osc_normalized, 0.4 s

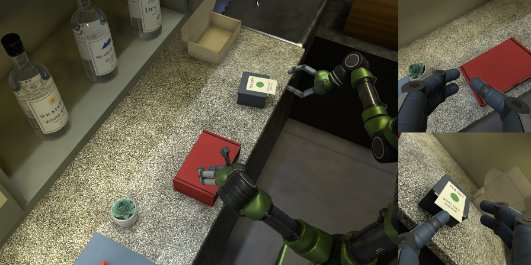R 436 -431 135, 97 7 -24, 24 -60 77, 43, tips 0 -30 146, 12 30 147, -12 30 147. L 553 119 237, 71 -25 -66, -54 -80 -28, 14, tips 0 16 146, 12 -15 147, -12 -15 147. Base. Camera 336 685 1287, 23 -53 -82, -92 -40 0

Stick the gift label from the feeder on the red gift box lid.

[0.038, 0.006, -0.117, -0.365, -0.064, 0.150, 0.49, 0.000, 0.019, -0.006, 0.000, -0.018, -0.002, 0.000, -0.019, -0.003, 0.000, 0.000, 0.000, 0.000, 0.000, 0.000, 0.76, 0.000, 0.000, 0.000, 0.000, 0.000, 0.000, 0.000, 0.000, 0.000, 0.000, 0.000, 0.000]
